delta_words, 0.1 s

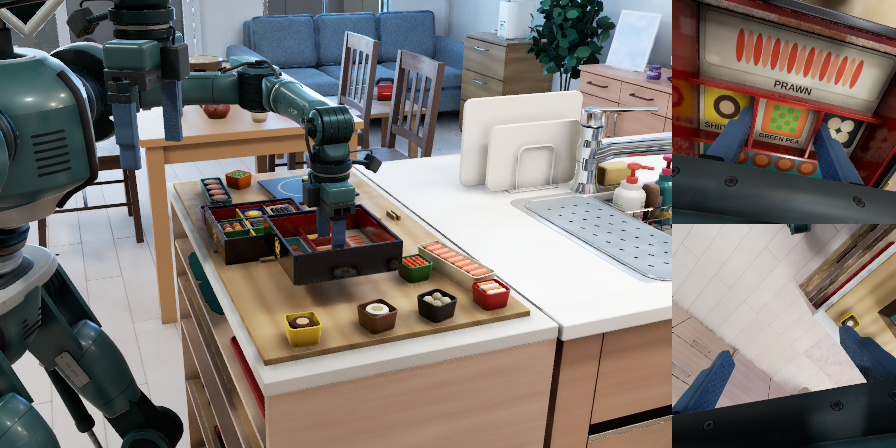R -209 231 836, 0 100 0, 18 0 98, 110. L -7 502 1179, 0 100 0, 34 0 -94, 62. Base. Camera 590, 0 37 93, 100 0 0

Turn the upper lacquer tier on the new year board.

R right 0 L left 1 down 24 ccw 1 close 15 B500500500
